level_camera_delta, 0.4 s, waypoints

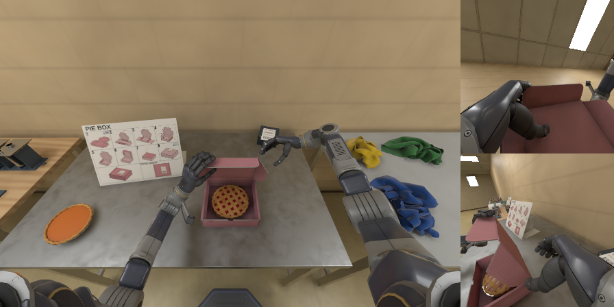R 164 508 484, -60 70 -39, -67 -18 72, 60, tips 15 9 125, 21 84 125, 4 84 125, -12 85 122, -27 87 109. L -65 471 408, 77 -9 63, 0 99 14, 65, tips 15 -9 124, 22 -93 123, 4 -86 125, -12 -86 121, -27 -87 109. Base. Head 0 45. Camera 713, 0 71 71, 100 0 0

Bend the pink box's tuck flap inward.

R500501501500500499501t500500500i500500500m500500500r500500500 L501493486482500500495t501499500i499509502m500501500r500500500l501500500 B500500500
